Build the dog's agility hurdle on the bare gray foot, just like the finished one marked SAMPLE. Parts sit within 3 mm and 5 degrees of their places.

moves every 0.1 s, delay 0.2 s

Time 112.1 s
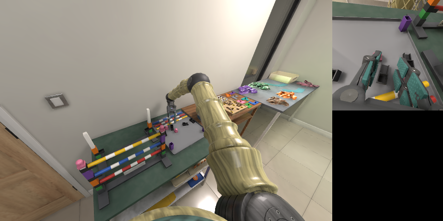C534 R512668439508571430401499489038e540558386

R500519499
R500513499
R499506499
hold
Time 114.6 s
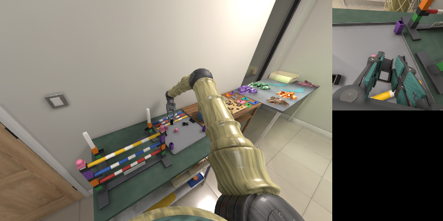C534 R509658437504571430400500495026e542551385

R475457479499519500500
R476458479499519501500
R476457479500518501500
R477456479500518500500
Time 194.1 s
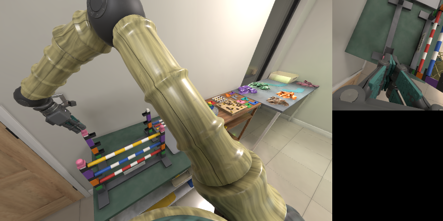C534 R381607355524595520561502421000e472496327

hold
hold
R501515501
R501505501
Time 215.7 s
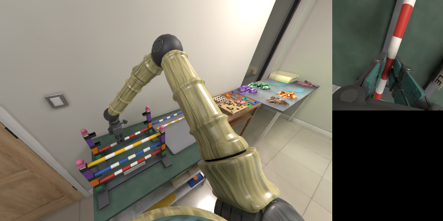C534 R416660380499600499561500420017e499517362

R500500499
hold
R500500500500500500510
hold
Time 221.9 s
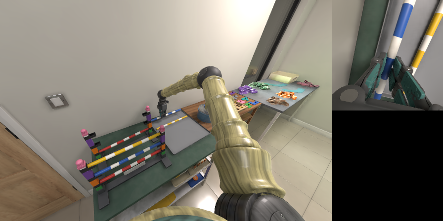C534 R487669464499600500554501416017e551547384

R458485469499499500500e479483494
R458485469500499500500e479484494
R459484468500499500500
R460484468499498500500
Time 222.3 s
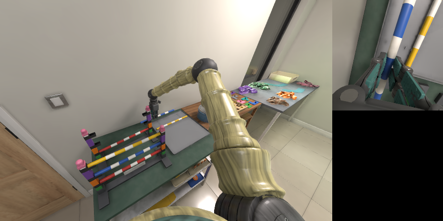C534 R468662451500600500556500417017e542538381

R460484466
R460484466500499500500
R462484464500499500500
R463485463500499500500e480485490
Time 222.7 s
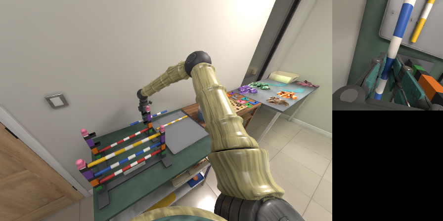C534 R451655436500600500557500418017e532530377

R464485463500499500500
R465485462
R465484462499499500500
R465484461
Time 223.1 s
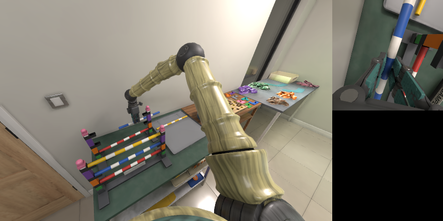C534 R434648420500600500559500419017e522523372

R467484461500499500500
R468485460e480487486
R474489462
R481492466
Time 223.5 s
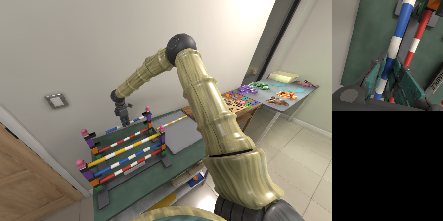C534 R419642403500600500560500420017e511515365

R491497474
R499501482
R501502491
hold
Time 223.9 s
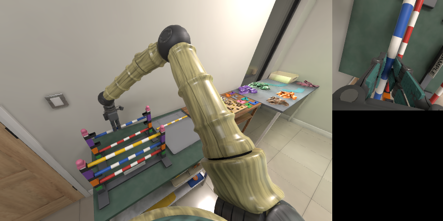C534 R411638389500600500560500420017e505511360

hold
R501499497
R502498495
R504499494
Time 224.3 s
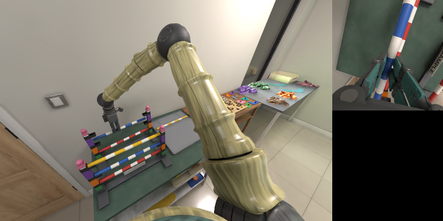C534 R411639386500600500560500420017e505510360

R504500494
R504500494
R504500495
R503499497
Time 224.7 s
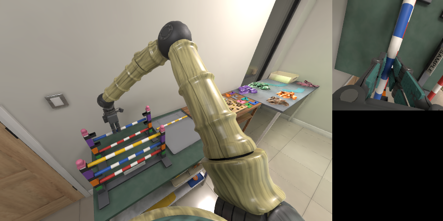C534 R412638384500600500560500420017e506508359

R501499499
hold
hold
R502500496
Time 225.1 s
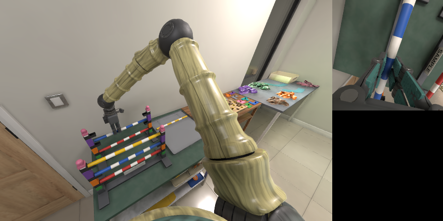C534 R414638383500600500560500420017e507507358

R505500492
R505501493
R504504495
R502507497
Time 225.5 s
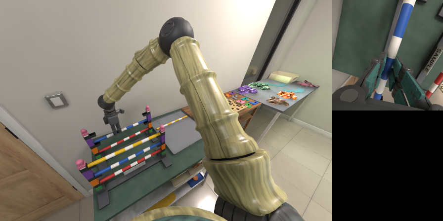C534 R415639381500600500560500420017e507506358

R500508499
R499507499
R500505499
hold
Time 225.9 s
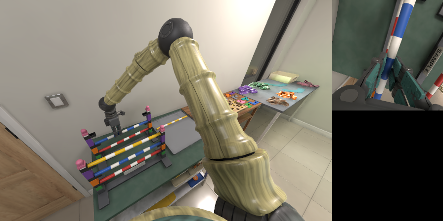C534 R416642380500600500560500420017e506507358

R500500500
hold
hold
R500500500500500500510
hold
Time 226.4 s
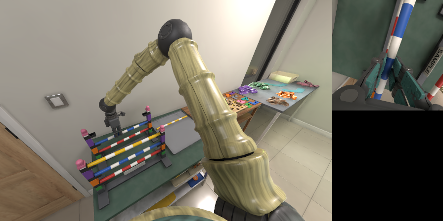C534 R416643380500600500560500420017e506507358

hold
hold
R499498499
R499489499
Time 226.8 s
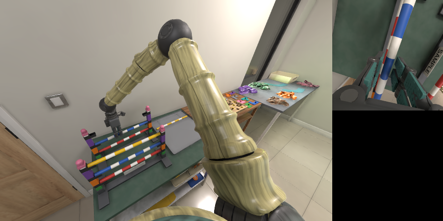C534 R416643380500600500560500420027e506508358

R501480502
R505475512e517494502
R510476524500500500506
R515485538
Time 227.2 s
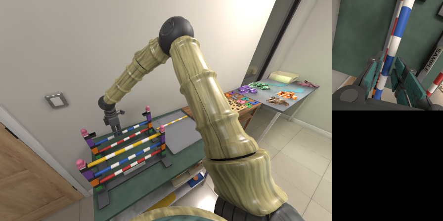C534 R416638380500600500560500420027e508505357

R519495545500501500500
R520501548
R521504548
R522507546500501500500
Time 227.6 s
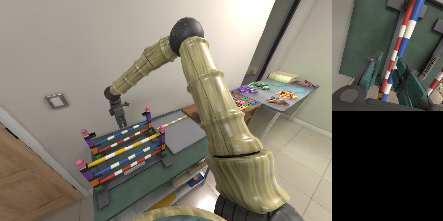C534 R422632395500600500559500420033e517507361

R524510546e516520516
R526513543e516521515
R529517540501501500500e516520514
R531519536e517519513
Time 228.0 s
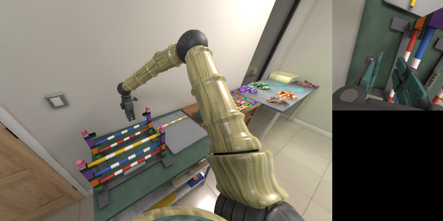C534 R432635416500600499559500419033e524515368

R533520532501501500500
R537521529
R541522524
R543521520
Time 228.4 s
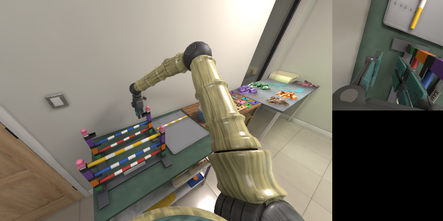C534 R445643433500600500557500418033e532524374

R544519517500501500500e529512506
R545519514e530512505
R547519513e530510503
R547518511e530509502
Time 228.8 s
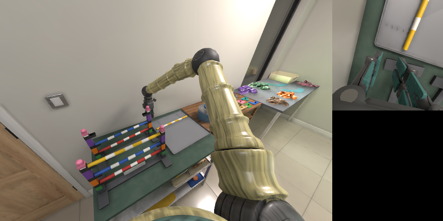C534 R462651442499600500557500418033e543530378

R547517510501501499500e530508501
R548518509
R546519509500501500500
R540520507
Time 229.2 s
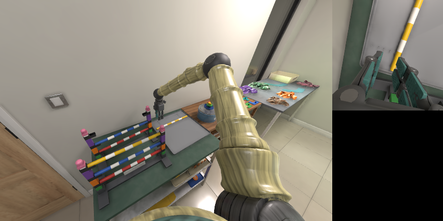C534 R485660448500600500556500417033e557534379

R533521506
R520518503
R510514501
R504507500
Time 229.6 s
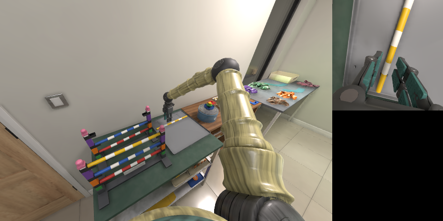C534 R503670452499600500555500417033e567539379

hold
hold
hold
hold
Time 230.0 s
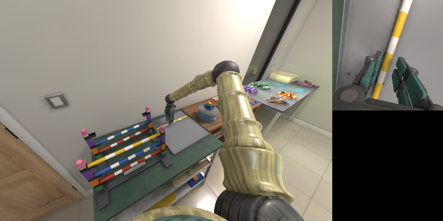C534 R506674452500600500555500417033e568541380

hold
R499505499500501500500
R499511499
R499515499e498511504
R499516499
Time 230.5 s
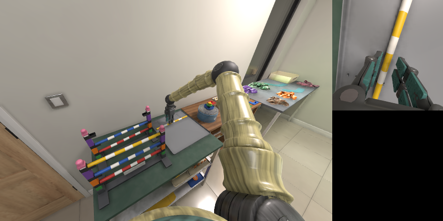C534 R506674452500600500555500416033e567542380

R500514499
R499508500
R499504499
hold
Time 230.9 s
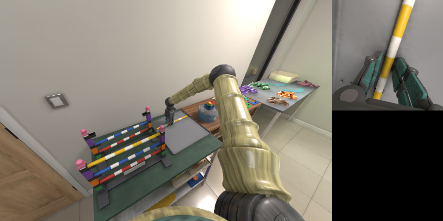C534 R506682452500600500555500416033e566546381

hold
R500499500500500500479
hold
hold
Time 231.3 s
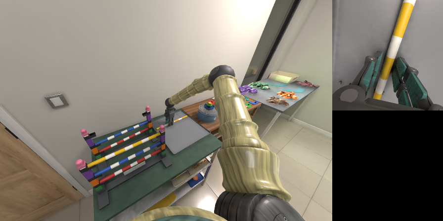C534 R506682452500600500555500416033e566547382

hold
hold
R500499499500500500493
hold
hold
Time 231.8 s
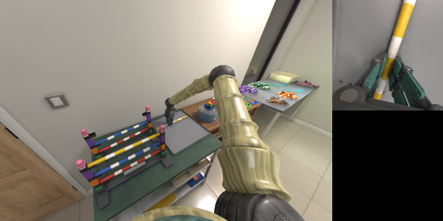C534 R506682452500600500555500416017e566547382

hold
R499490500
R498480499
R490471497
R480466496
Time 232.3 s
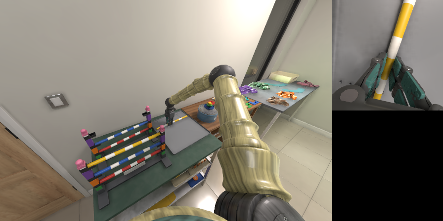C534 R506681452500600500555500416017e566546381

R467469494e484483497
R456475491e476487499
R451479490e471488499
R451480489e470489499
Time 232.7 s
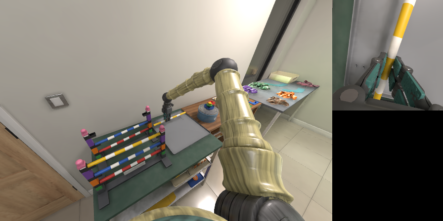C534 R498668451499600500554500416017e563538379

R452480488500499500500e470489498
R452480487e470489497
R453479485e472489496
R454478483500499500500e473488495
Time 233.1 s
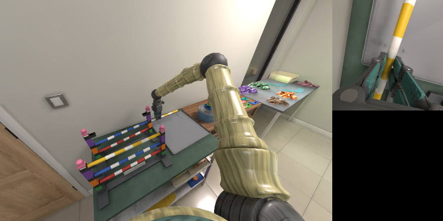C534 R476659446500600500555500416017e550533379

R456477480e475487493
R458477477500499501500
R460477474500498500500
R462476471500498500500
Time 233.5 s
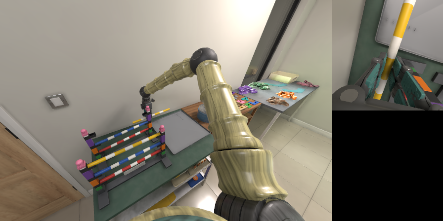C534 R459651439500600500556500417017e538528376

R464476468
R466476467500499500500e483483489
R468476466500498500500
R468476465
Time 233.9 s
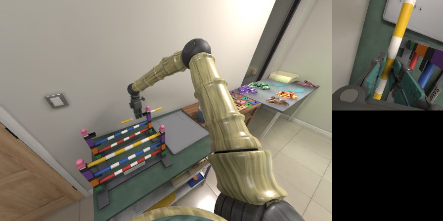C534 R439639425500600500558500418017e528519371

R468476465499499500500
R468475464
R469475464
R472477463500499500500e486485485
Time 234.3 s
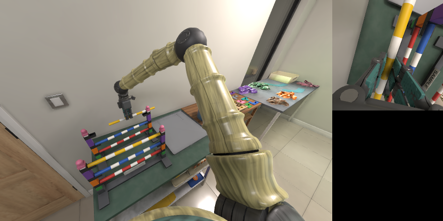C534 R425629410500600500559500420017e520512365

R477481465
R483485468
R492493475
R498499482
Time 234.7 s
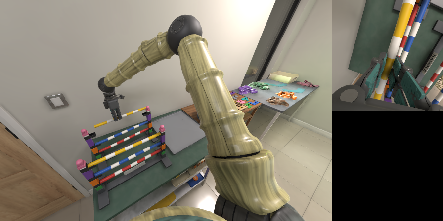C534 R414620396500600500560500420017e513504358

R501501491
hold
hold
hold
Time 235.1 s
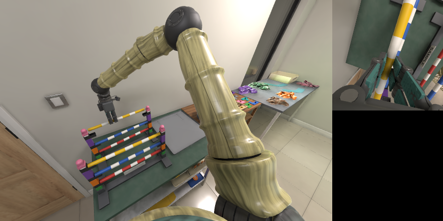C534 R411618386500600500560500420017e512501355

hold
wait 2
R501499498
R502499496
R504499494
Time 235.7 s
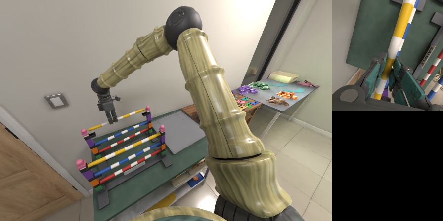C534 R411618386500600500560500420017e512501355

R505499493
R504500494
R503500495
hold
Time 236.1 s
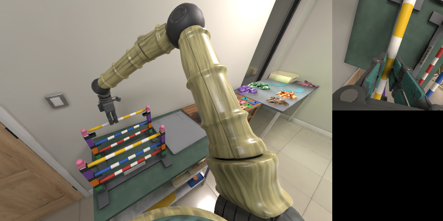C534 R413617384500600500560500420017e513499354

hold
R500500499
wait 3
R503499496
R505500493
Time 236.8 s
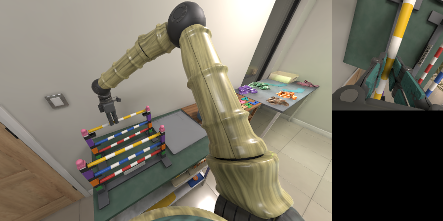C534 R414618383500600500560500420017e514499354

R505502492
R504504494
R502507497
R500508500
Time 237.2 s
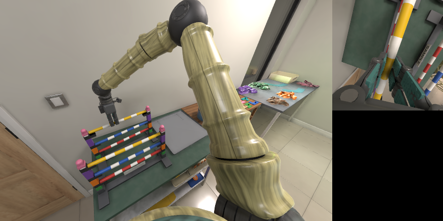C534 R415618381499600500560500420017e515497353

R500506501
R500504500
hold
hold
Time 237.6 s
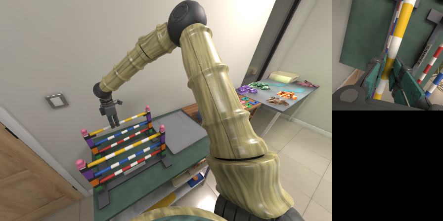C534 R416621380500600500560500420017e514498353

R500500500
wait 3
R500500500500500500510
hold
hold
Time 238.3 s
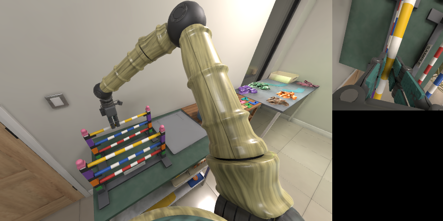C534 R416622380500600500560500420017e514498354

hold
R500494499
R500485499
R502476496e512492496
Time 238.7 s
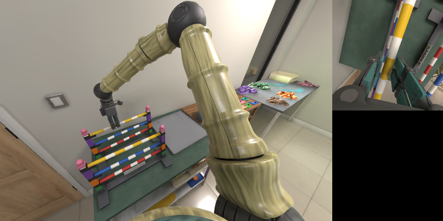C534 R416622380500600500560500420027e514498354

R505468490e517487493
R510464483499500500533e520481487
R513462477e522477482
R514464475e523477482
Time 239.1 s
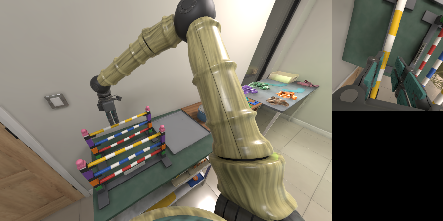C534 R417610377499600500560500420027e519494351

R512467478e521481484
R510477483e516487488
R507492488e508493494
R503500493e503497498
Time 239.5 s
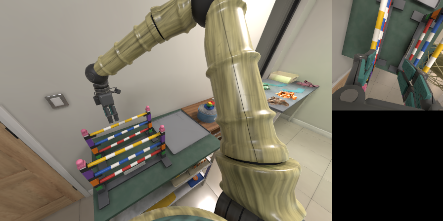C534 R423596368499600500560500420060e528485344

hold
hold
hold
hold
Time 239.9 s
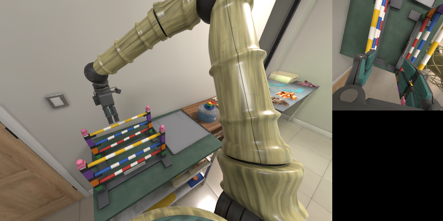C534 R425594365500600499560500420060e531483342

hold
hold
hold
hold
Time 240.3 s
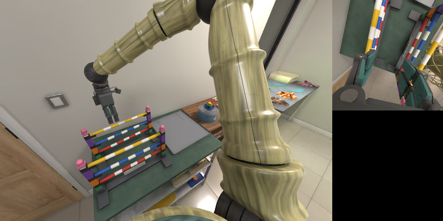C534 R425594365500600499560500420060e531483342

hold
hold
hold
hold
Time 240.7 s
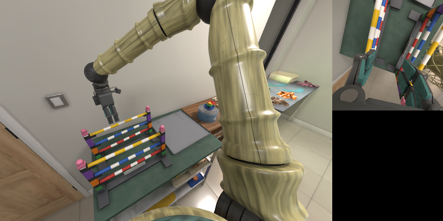C534 R425594365500600499560500420060e531483342

done
